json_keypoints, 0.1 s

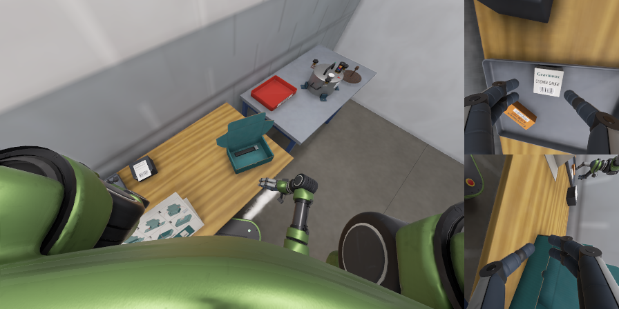R 361 -125 122, 17 85 -50, 10 49 87, 21, tips 0 -20 146, 12 18 147, -12 18 147. L 228 685 80, 11 15 -98, -67 -72 -18, 71, tips 0 45 145, 12 -44 147, -12 -44 146. Base. Camera 94 9 953, 46 6 -89, 12 -99 0
{"right": {"points": [340.0, -227.0, 181.9, 358.7, -135.1, 104.3, 362.9, -115.1, 139.7], "thumb": [0.0, -19.6, 145.6], "index": [11.5, 18.3, 146.5], "middle": [-11.5, 18.2, 146.7]}, "left": {"points": [215.3, 667.1, 197.7, 197.4, 652.7, 71.5, 258.8, 717.9, 88.2], "thumb": [0.0, 44.6, 145.1], "index": [11.5, -43.5, 146.7], "middle": [-11.5, -43.6, 146.3]}, "base": [0.0, 0.0, 0.000]}

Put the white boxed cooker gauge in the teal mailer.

{"right": {"points": [340.3, -226.2, 181.8, 359.0, -134.2, 104.3, 363.1, -114.3, 139.6], "index": [11.5, 17.6, 146.5], "middle": [-11.5, 18.5, 146.8]}, "left": {"points": [218.0, 674.4, 157.1, 199.0, 652.8, 32.6, 257.2, 717.9, 43.5], "thumb": [0.0, 41.6, 145.1], "index": [11.5, -41.5, 146.7], "middle": [-11.5, -41.0, 146.3]}}
